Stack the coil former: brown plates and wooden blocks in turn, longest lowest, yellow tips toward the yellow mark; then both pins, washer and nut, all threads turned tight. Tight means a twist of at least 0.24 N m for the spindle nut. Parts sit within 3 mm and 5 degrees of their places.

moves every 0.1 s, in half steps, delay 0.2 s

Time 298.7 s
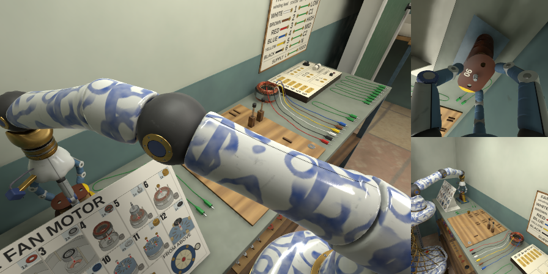C540 R415622339499600501430499571065t500459647i535519646m465520646e491546311

R500504500
hold
R500498500i496497499m504495499
hold
hold
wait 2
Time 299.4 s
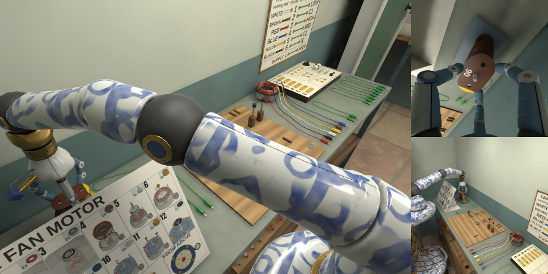C540 R415622338499600501430499571065t500459647i535520646m465519646e491547311

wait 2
R503500499
hold
R501500498
R501502498
R500504500
R500504500
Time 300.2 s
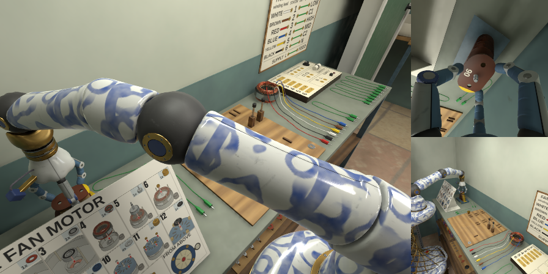C540 R415622338499600501430499571065t500459647i535520646m465519646e492546311

R500504500
R500502500
R500502500
R500504500
hold
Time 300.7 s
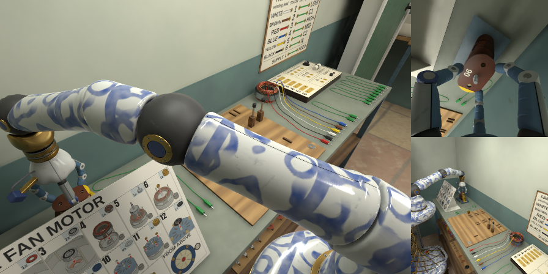C540 R415623338499600501430499571065t500459647i535520646m465519646e491546311

hold
hold
R500512500
R500524500
R502518501
R502506501
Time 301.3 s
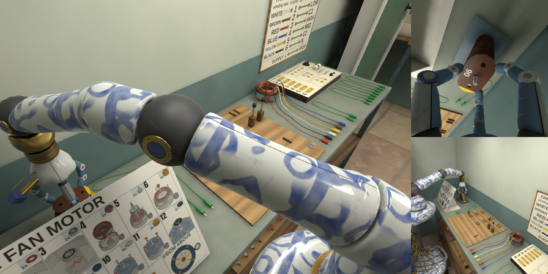C540 R415626338499600501430499571065t500459647i535520646m465519646e491548311

hold
R500500500
Rt500505499i497497499m503497499
Rt500502500i499499500m501499500
Rt500499500i501500500m499500500
Rt500499500i501501500m499500500
Rt500498500i502501500m498501500
Rt500498500i502501500m498501500
Rt500495500i505503500m495503500
Rt500496500
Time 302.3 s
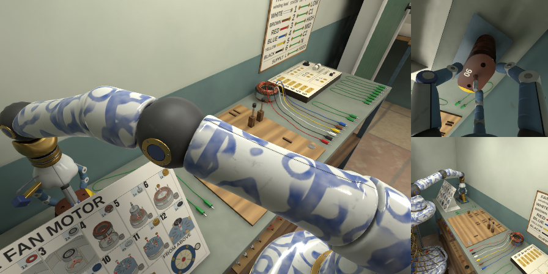C540 R415627338499600501430499571070t500456647i537521646m463521646e491548311

Ri503502500
hold
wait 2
R502478501t500506500i495498500m505498500
R504454504t500511500i490495500m510495500
R521434515t500512500i490494500m511494500
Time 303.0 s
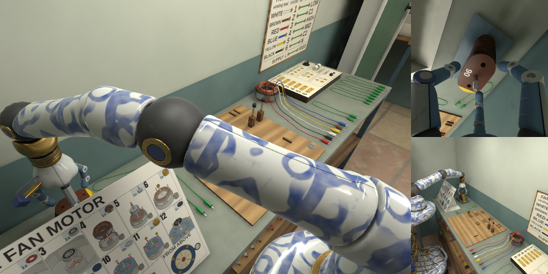C540 R415626338499600501430499571077t500454647i540523646m460523646e491547311

R541426530t500512500i490494500m510494500
R565438549t500513500i490494500m510494500
R582460564t500513500i490494500m510494500
R592482571t500506500i491495500m509495500
R595494573t500504500i495497500m504497500
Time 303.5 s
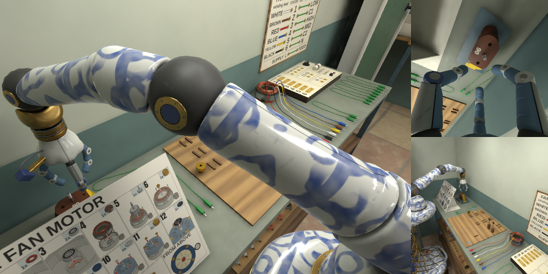C540 R426611347498600501430498571043t500472647i527515647m474515647e501529315

R595498573501496498500t500503499i498499499m502499499
R594500575501490498500t500506498i495497498m505497498
R594500575501478498500t500501500i499499500m501500500
R597500574502464496500m500500501
R595498573503454495500
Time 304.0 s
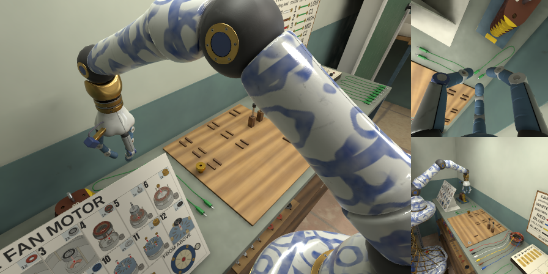C540 R452610367498600501426498567025t500480646i518511646m482510646e516517324

R593500572503450495500
R594500575504446496500t500499500
R594500575504446496500
R595500573504446496500
R593500572504446496500
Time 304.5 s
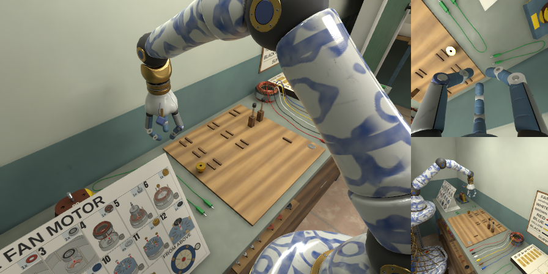C540 R478610388501600503404500528028t500478647i519511646m481511647e531514333

R595498573506446496500
R595498573505446498500
R595500573505448498500
R597500574505450498500
R595500573505460498500
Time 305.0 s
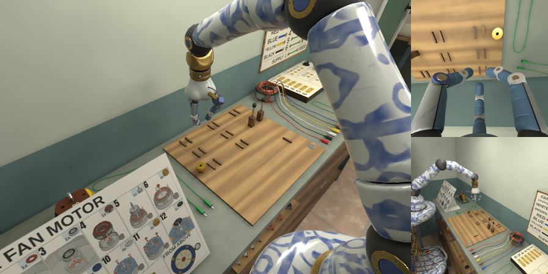C540 R503609408500600508403502477028t500478647i519511646m481511647e546515342

R595500573504474500500
R595500573502486501500
R597500574
R595502573
R592506571
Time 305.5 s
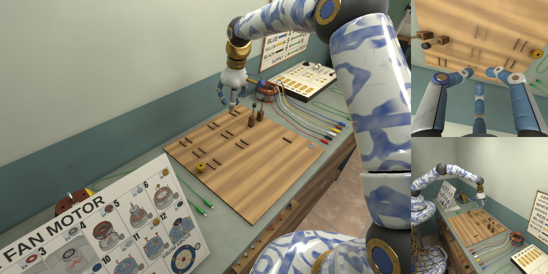C540 R529610428498600510412503452028t500478647i519511646m481511647e560524351

R584516565
R571526554
R545530536
R522530518
R506520505
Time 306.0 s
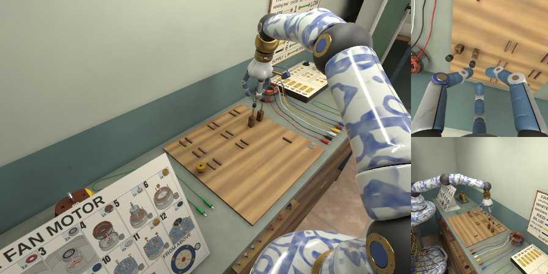C540 R552615446498600509412502452028t500478647i519511646m481511647e566543360

hold
hold
hold
R500500500
R500502500
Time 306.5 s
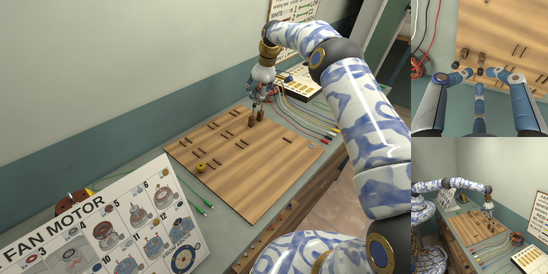C540 R553617447498599510412503452028t500478647i519511646m481511647e566545361

R496512503
R493524505
R493528505
R494524504
R497518501
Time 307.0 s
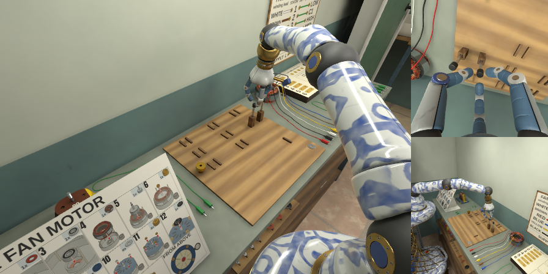C540 R552622448498599510412503452028t500478647i519511646m481511647e565548362

R500514500
R500510500
hold
hold
hold
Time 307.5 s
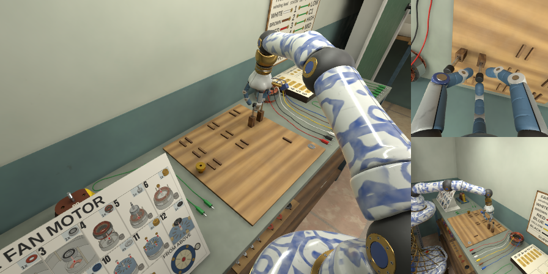C540 R551625448498599510412503452028t500478647i519511646m481511647e565550362

Rt500505500i496498500m505497500
hold
Rt500505500i496498500m505497500
Rt500505500i496498500m505497500
Rt500505500i496498500m505497500
Rt500505500i496498500m505497500
Rt500501500i495497500m501499499
